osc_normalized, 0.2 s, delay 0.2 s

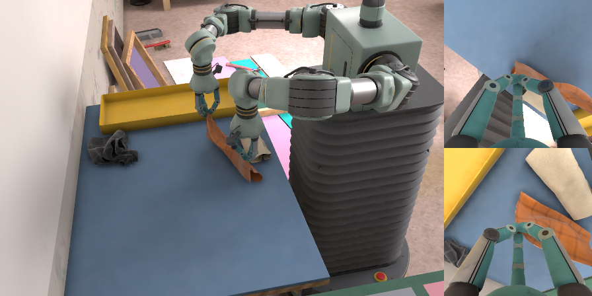R 508 -108 123, -1 0 -100, -31 95 0, 0, tips 0 -5 147, 6 4 147, -10 6 148. L 422 155 123, 0 -1 -100, 98 -21 0, 0, tips 0 6 147, 5 -3 148, -9 -6 147. Base. Camera 619 1151 961, -10 -78 -62, -98 16 -5

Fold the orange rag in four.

[0.079, 0.024, -0.069, 0.000, 0.000, 0.000, 0.83, 0.000, 0.000, 0.000, 0.000, 0.000, 0.000, 0.000, 0.000, 0.000, 0.079, 0.027, -0.075, 0.000, 0.000, 0.000, 0.82, 0.000, 0.000, 0.000, 0.000, 0.000, 0.000, 0.000, 0.000, 0.000, 0.000, 0.000, 0.000]
